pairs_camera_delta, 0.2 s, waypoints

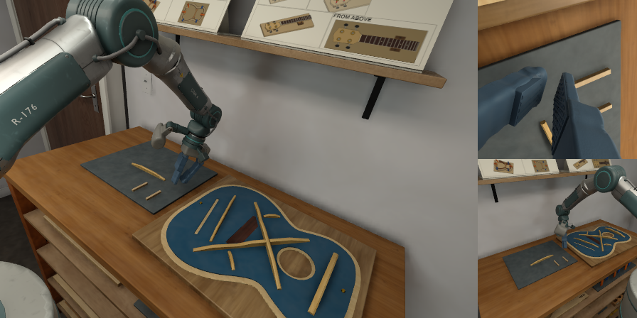R -211 70 825, -44 86 26, -78 -22 -58, 12. Base. Camera 548, 14 -87 -47

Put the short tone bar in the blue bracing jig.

position x=-36 y=-18 z=+23 rotation rx=+1.6 ry=-8.7 rz=-3.5 | base forward=+0 left=+0 turn_left=+0.0
